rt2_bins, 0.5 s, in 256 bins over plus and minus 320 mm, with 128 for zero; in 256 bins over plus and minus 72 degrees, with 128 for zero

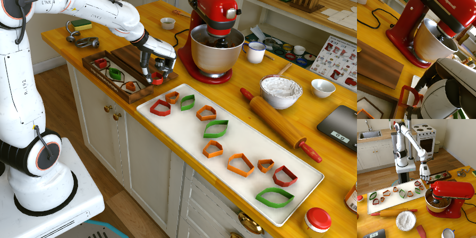R 565 206 1002, -1 -3 -100, 100 -5 0, 24, tips 21 36 177, 21 100 178, 9 63 91, -15 60 82, -31 59 74. Base. Camera 39 -600 1649, 47 58 -67, 81 -58 6

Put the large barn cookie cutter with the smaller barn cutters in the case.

0 115 171 128 128 129 181 238 128 128 128 128 128 128 128 128 128 128 128 128 128 128 128 128 128 128
